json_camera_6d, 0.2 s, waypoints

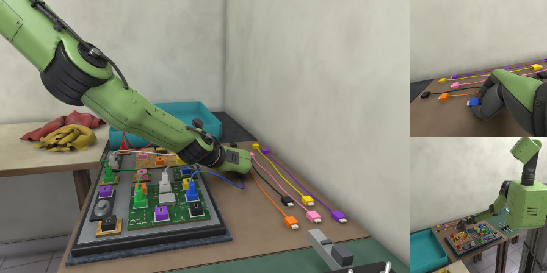R 90 91 806, 5 42 90, 100 -1 -5, 8, tips 16 31 123, 15 64 125, 6 44 68, -10 41 60. Base. Camera 359, -1 -95 -32
{"arm": {"position": [0.090, 0.091, 0.806], "rotation": [0.016, -0.906, 0.423, 0.998, -0.008, -0.055], "gripper": 0.008, "thumb": [0.016, 0.031, 0.123], "index": [0.015, 0.064, 0.125], "middle": [0.006, 0.044, 0.068], "ring": [-0.010, 0.041, 0.060]}, "base": [0.000, 0.000, 0.000]}

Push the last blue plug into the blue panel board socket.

{"arm": {"position": [0.090, 0.092, 0.809], "rotation": [-0.085, -0.908, 0.411, 0.995, -0.095, -0.005], "gripper": 0.016, "thumb": [0.015, 0.024, 0.125], "index": [0.015, 0.068, 0.126], "middle": [0.006, 0.044, 0.070], "ring": [-0.010, 0.040, 0.066]}, "base": [0.000, 0.000, 0.000]}
